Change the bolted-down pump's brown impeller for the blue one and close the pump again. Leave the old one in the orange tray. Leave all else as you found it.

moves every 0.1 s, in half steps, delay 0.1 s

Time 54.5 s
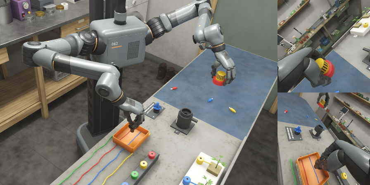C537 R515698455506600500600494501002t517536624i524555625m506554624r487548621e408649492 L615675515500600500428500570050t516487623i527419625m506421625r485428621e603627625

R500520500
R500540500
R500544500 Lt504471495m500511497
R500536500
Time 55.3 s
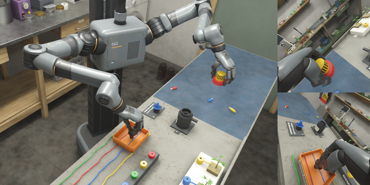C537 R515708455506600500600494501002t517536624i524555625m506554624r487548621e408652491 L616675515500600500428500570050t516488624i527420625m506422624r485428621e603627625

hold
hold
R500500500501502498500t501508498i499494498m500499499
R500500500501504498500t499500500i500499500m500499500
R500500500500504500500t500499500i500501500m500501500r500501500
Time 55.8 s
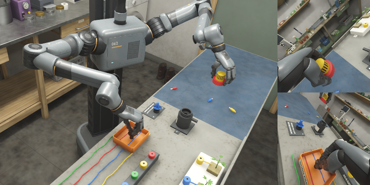C537 R515709455506600500600494500003t516535624i524555625m506554624r487548621e408651491 L616675515500600500428500570050t516488624i527420625m506422624r485428621e603627625

R500500500499504502500t500499500i500501500m500502500r500502500
R500500500500506500500t501498500i500502500m500503500r500503500
R500496500t501498500i500503500m500503500r500504500
R499474502500502500500t501492499i501512499m500509500r499509500
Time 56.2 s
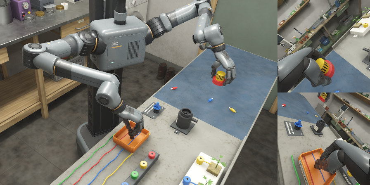C537 R515709455506600500600494497007t516533624i524557626m506556624r487550621e408651492 L616675515500600500428500570050t516488624i527420625m506422624r485428621e603627625

R502450504t500492499m500511500r499513500
R514442521t500494499i501508499
R528448542t500498500r499510501
R541468564500498500500
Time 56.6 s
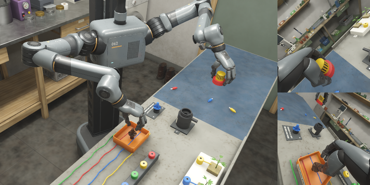C537 R516702455506600500600494496024t517526623i525567625m506566624r486560620e408649492 L615675515500600500428500570050t516488624i527420625m506422624r485428621e603626625

R550490578
R554500583500496500500e521496486
R553500585
R553498585
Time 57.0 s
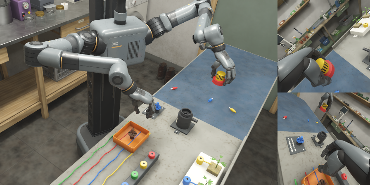C537 R525696470506600500600494497026t517525623i525568625m506568624r486568621e411648490 L616675515500600500428500570050t516488624i527420625m506422624r485428621e603627625

R553500585500496500500
R554500583 Lt505470494
R552502579501498498500
R545516569501498498500e550512479
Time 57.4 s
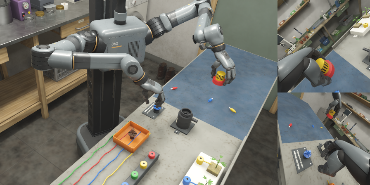C537 R538696491505600500600495500026t517525623i525568625m506568624r486568621e421649485 L615674515500600500428500570050t516488624i527420625m506422624r485428621e603627625

R533532555e544512484
R518538532e524520489
R506538512e508524493
R499526502e501514498
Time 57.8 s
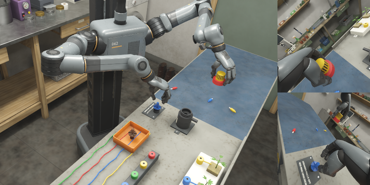C537 R545702502506600500600494500026t517525623i525569625m506568624r486568621e430652481 L616675515500600500428500570050t517488624i527420625m506422624r485428621e603626625

hold
R500500500
hold
Rt500501500r500499500
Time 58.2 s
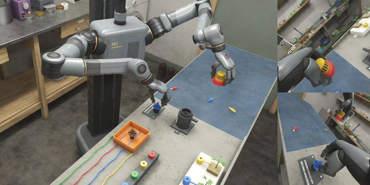C537 R545705503506600500600494500026t517525623i525569625m506568624r486568621e430654481 L616675515500600500428500570050t517488624i527420625m506422624r485428621e603627625

R500510497t500505500i500495500m500496500r501494500 Lt502470494
R500526497
R500526500t500505500m500496500r501494500
Rt500504500i500495500m500495500r501494500
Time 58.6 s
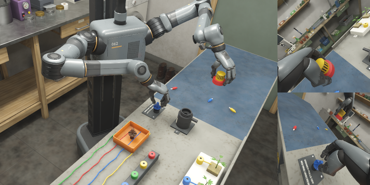C537 R545708502506600500600494500020t517529623i525565625m506566624r486563621e430655481 L615675515500600500428500570050t516488624i527420625m506422624r485428621e603627625

R500502500t500504500i500495500r501494500
Rt500504500i500495500m500495500r501494499
Rt500504500i500495500m500495500r501494499
Rt500504500i500495500m500495500r500495500
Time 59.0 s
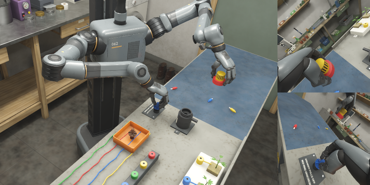C537 R545709502506600500600494500010t517533623i525560625m506561624r487556621e430656481 L616675515500600500428500570050t516488624i527420625m506422624r485428621e603627625

Rt500499500m500495500
Ri500500499m500495500
Rt500502499i500499499m500497500r500499500
Rt501511497i500495498m500500499r500498500
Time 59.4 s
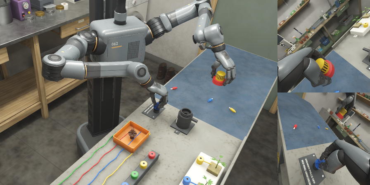C537 R545709502506600500600494500006t517533624i524557625m506555625r487552621e430656481 L616675515500600500428500570050t516488624i527420625m506422624r485428621e603627625

Rt502517495i499491497m500499498
Ri499491497m500498498
Rm500496498
Rt502513496i499490497
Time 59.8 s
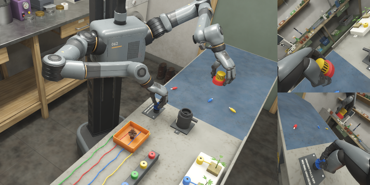C537 R545709502506600500600494500003t516537623i524557625m506556624r487550621e430656481 L616675515500600500428500570050t516488624i527420625m506422624r485428621e603627625

R500494500
R500484500
R500468500
R500454500t502514495i499490496
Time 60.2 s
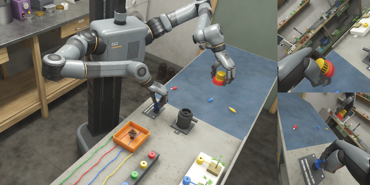C537 R545708502506600500600494500003t516537623i524556625m506556624r487550621e430655481 L616675515500600500428500570050t516488624i527420625m506422624r485428621e603627625

R501440498t502515495
R505430497t503515495i499489496m500495498
R518432486
R540438473
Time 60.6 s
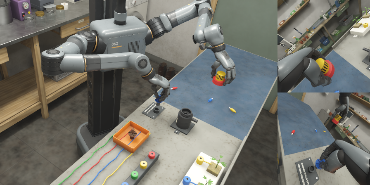C537 R546696502506600500600494500002t516537623i524556625m506556624r487550621e430650482 L615675515500600500428500570050t516488624i527420625m506422624r485428621e603627625

R559452458e557480492
R575468447
R580478444t503517494i499488495
R580482444t504518493i499487495m500495497
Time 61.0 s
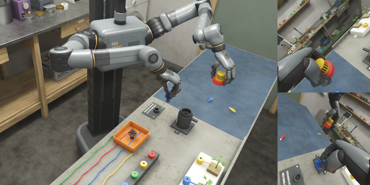C537 R558685494506600500600494501002t516537623i524556625m506555624r487550621e441646480 L615674515500600500428500570050t516488624i527420625m506422624r485428621e603627625

R573488446
R564500454
R543518468 Lt505470494
R520532485
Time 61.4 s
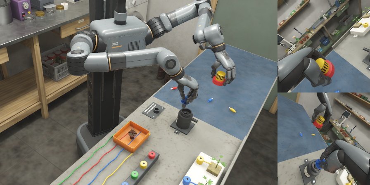C537 R574683483505600501600495501002t516537623i524556625m506555624r487550621e457647480 L616675515500600500428500570050t516488624i527420625m506422624r485428621e603627625

R504530495e498508499
hold
hold
hold
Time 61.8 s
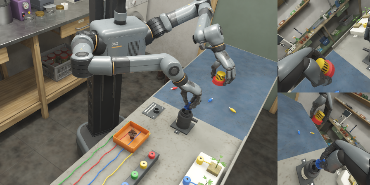C537 R576688481506600500600494501002t516537623i524556625m506555624r487550621e459649480 L616675515500600500428500570050t517488624i527420625m506422624r485428621e603627625

hold
R498502499501500498500
R496506499505500497500 Lt502470494m500510498
R496510499508500493500
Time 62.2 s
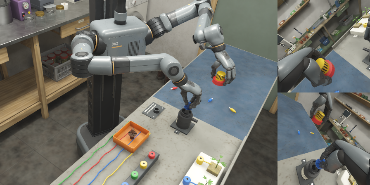C537 R576688481506600500600494501002t516537623i524556625m506555624r487550621e459649480 L616675515500600500428500570050t517488624i527420625m506422624r485428621e603627625

R496512499507500495500
R497512500502500497500
R502510501501500498500
R502512501
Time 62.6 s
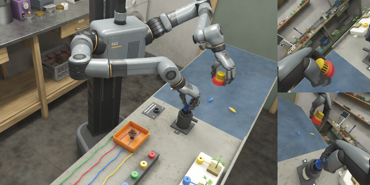C537 R576690481510599504600490500002t516537623i524556625m506555624r487550621e457652479 L615675515500600500428500570050t516488624i527420625m506422624r485428621e603627625

R499512502
R497512500
R498510499t504517494i499486494m500495498
R500510500
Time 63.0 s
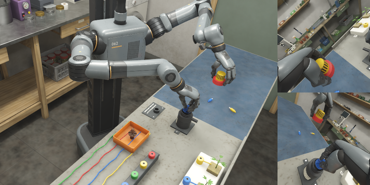C537 R576693481510599505600490500002t516537623i524556625m506555624r487550621e457653479 L616675515500600500428500570050t516488624i527420625m506422624r485428621e603627625

R502512501
R500512500
R500510500
R500510500
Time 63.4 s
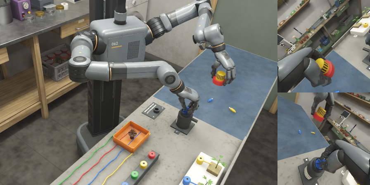C537 R576696481510599505600490500002t516537623i524556625m506555624r487550621e457654479 L616675515500600500428500570050t516488624i527420625m506422624r485428621e603627625

R500510500
R500510500
hold
hold
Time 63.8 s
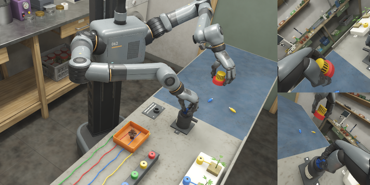C537 R576698481510599505600490500002t516537623i524556625m506555624r487550621e457656479 L616675515500600500428500570050t516488624i527420625m506422624r485428621e603627625

Rt503515495i499488495m500496498 Lt505470494
R498500499500504500500t501506498i500495498m500498499
Rt500499500i500501500m500501500
R500502500500504500500t500499500i500501500r500501500 L498500499
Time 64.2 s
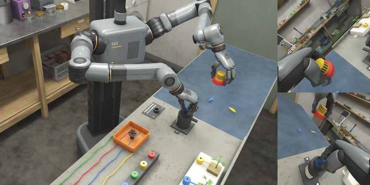C537 R576698481510599505600490499003t516536623i524556625m506555624r487550621e457656479 L616675515500600500428500570050t517488624i527420625m506422624r485428621e603627625

R500502500500506500500t500499500i500502500m500502500r500503500 L489502491500490500500
R500496500t500498500i500502500m500502500r500504500 L478504483500480500500
R500474500t500496500i500505500m500506500r499506500 L467506474500472500500
R496448499500502500500t501490500i501511500m500511500r499511500e498472503 L461508469500466500500
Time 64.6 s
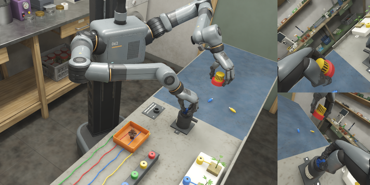C537 R576698481510599504599490496007t516534623i525558625m506557624r487552621e456655479 L613675514500600500424500565050t517488624i527420625m506422624r485428621e603625621

R474436494t501492500i501509500r499515500e478466503 L459508468500464500500
R451434491499504502500e455470502 L458508469500464500500
R427448486500506503500t500499500i500501500e435472505 L458506469500464500500
R412464482499508504500 L458506466500464500500e467466425
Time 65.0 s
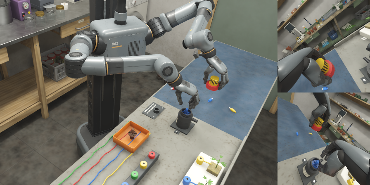C537 R571685480510599504599491494026t517526623i525568625m506568624r486566621e451649479 L605677507500600500409500542050t517488624i527420625m506422624r485428621e600617607

R404474480499508504500 L461508466500462500500t502470494
R404476480499508504500 L459508468500462500500
R405474481499508507500 L459508468500464500500
R405474481499508507500 L461508469500464500500
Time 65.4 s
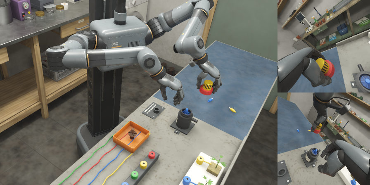C537 R551679475508600502599492488026t517526624i525568625m506568624r485569621e433645482 L596679499500600500401500516050t516488624i527420625m506422625r485428621e593611591

R405474481499506504500 L461508469500464500500
R405474481499506504500 L459508468500464500500
R404474480499508507500e431480545 L459508468500464500500e452502431
R407476479499508507500 L459508468500464500500
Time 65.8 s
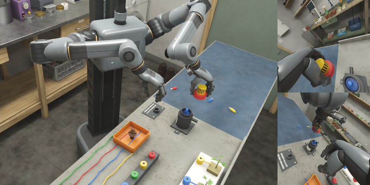C537 R530673471505600501598495483026t517526624i525568625m506568624r485569621e416642489 L588681492500600500401500488050t516488624i527420625m506422625r485428621e585611575

R411474480499508504500 L459506468500464500500
R418478484499506504500 L461510469500464500500
R434482486499506504500 L467518474500464500500
R453486491 L473528479500464500500t505470494
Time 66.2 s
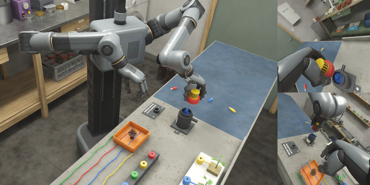C537 R513668467502600500597498477026t517526624i525568625m506568624r485569621e403639499 L580682486500600500406500465050t516488624i527420625m506422625r485428621e576614562

R477492494500502503500 L486540489500466500500
R494498498 L495548496500470500500e484526469
L502542501500476500500e482516478
L502532501498482499500e478506485
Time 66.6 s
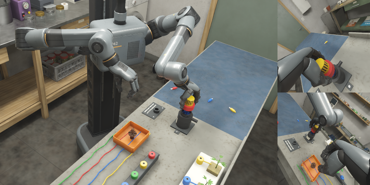C537 R504666465500600500597500475026t517526624i525568625m506568624r485569621e399638503 L575691482500600500421500439050t517488624i527420625m506422625r485428621e570620553

L500516500498490499500e483502492
hold
hold
hold
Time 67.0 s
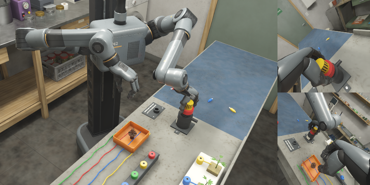C537 R504666465500600500597500475026t517526624i525568625m506568624r485569621e400639503 L575695482500600500426500433050t517488624i527420625m506422625r485428621e567621551

hold
hold
L499500502
L500504503
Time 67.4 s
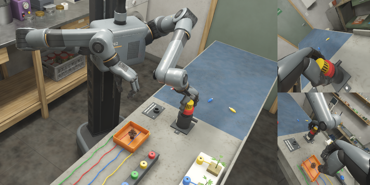C537 R504666465500600500597500475026t517526624i525568625m506568624r485569621e400639503 L575695482500600500426500433050t517488624i527420625m506422625r485428621e567621551

L500508503
L502512501
L500510500
L500506500t503470494
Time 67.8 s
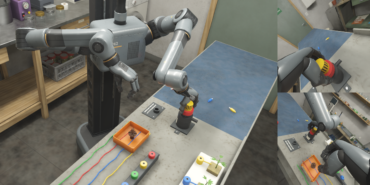C537 R504666465500600500597500475026t517526624i525568625m506568624r485569621e400639503 L575697483500600500426500433050t517488624i527420625m506422625r485428621e568621551

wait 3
Lt502473495i499517497m500509498
L500500500500504500500t502477497i499515498m500508498
L500500500500510500500t502479497i499514498
L500500500500522500500t502481498i499513498m500507498
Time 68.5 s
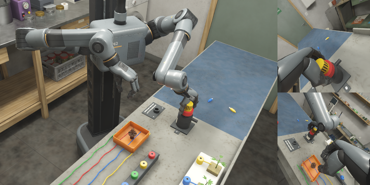C537 R504666465500600500597500475026t517526624i525568625m506568624r485569621e400639503 L575697483500600500425500433050t517488624i527420625m506422625r485428621e568622551

L500500500500558500500t502483498i499512498
L500500500500592500500i499511498m500506498e531458550
L500500500500610500500t502484499
L501500498500612500500t502485499m500506499
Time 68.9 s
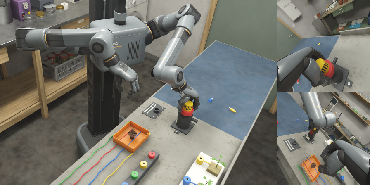C537 R504666465500600500597500475026t517526624i525568625m506568624r485569621e400639503 L576698483500600500405500468051t516488624i527419625m506421624r485428621e572616557

L500500497500612500500i499511499e561480574
L498500499500612500500t502486499
L497500498500610500500e566506578
L497500498499610502500
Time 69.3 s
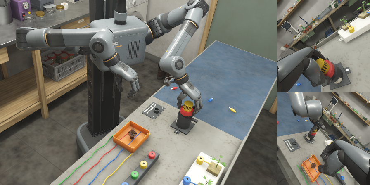C537 R504666465500600500597500475026t517526624i525568625m506568624r485569621e400638503 L576698483500600500413500550051t516488624i527419625m506421625r485428621e585612573

L496500499499606502500e553522565
L496500499499600502500
L496500499500590500500t502487499
L496500499500578500500
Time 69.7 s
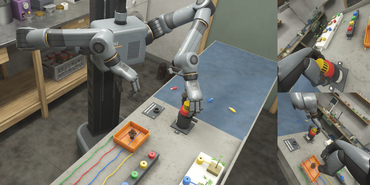C537 R505666465500600500597500475026t517526624i525568625m506568624r485569621e400638503 L576698482500600500474500597051t516488624i527419625m506421625r485428621e596616587

L496500499499570502500e531542506
L496500499500570503500e544572502
L497502500502574501500e546590490
L497502500502576501500e536594477
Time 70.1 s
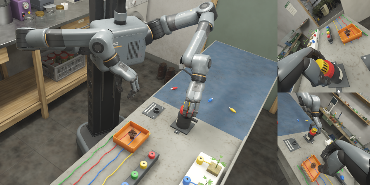C537 R504666465500600500597500475026t517526624i525568625m506568624r485569621e399638503 L576698482501600500530500595051t515488624i527420625m506421625r485428621e603626589

L497502500502584501500e523592462
L497502500502596501500
L498502499500606503500
L500502500499612502500e462540406
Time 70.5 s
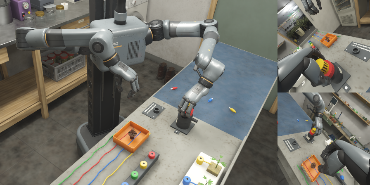C537 R504666465500600500597500475026t517526624i525568625m506568624r485569621e399638503 L576698482501600500580499559051t516488624i527420625m506421625r485428621e608644581

L500502500500612500500
L500502500501610498500
L502502501501584498500e438506423
L502502501500540500500
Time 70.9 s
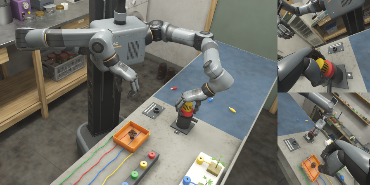C537 R504666465500600500597500475026t517526624i525568625m506568624r485569621e399638503 L576698482500600500598500481051t517489624i527420625m506422625r485428621e597652560

hold
L503500500501502498500
hold
hold
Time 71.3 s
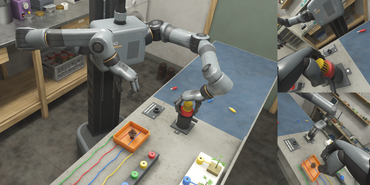C537 R504666466500600500597500475026t517526624i525568625m506568624r485569621e399638503 L576698482499600500593501463051t516489624i527420625m506422625r485428621e593651556

hold
L503502500500496500500t501493500i500505500m500503500
L503502500500494500500t501500500i500501500m500501500
L502502501500488500500t500501500i500499500m500499500r500499500
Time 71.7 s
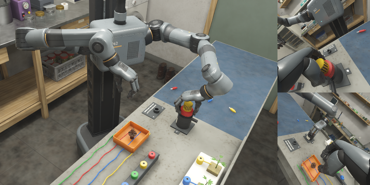C537 R504666465500600500597500475026t517526624i525568625m506568624r485569621e400638503 L576698482500600500593500464051t516489624i527419625m506421625r485428621e593651556

L502502501500478500500t500502500i500499500m500498500r500498500
L503500500500444500500t500502500i500498500m500498500r500497500e538484548
L503500500500408500500t500503500i500497500m500497500r500496500
L502498501500390500500t500504500i500495500m500494500r499491500
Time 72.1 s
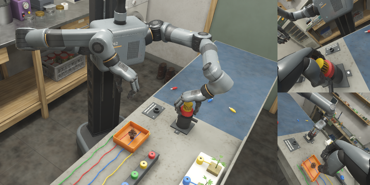C537 R504666465500600500597500475026t517526624i525568625m506568624r485569621e399638503 L576698481500600500599500485056t516491624i527417625m506419625r485426621e598650561

L500496503500388500500t501502500i500495500m500494500r499488500e546460600
L499496502497392500500i500498500m500496500
L497498500497398500500
L497498500499408502500e496436553
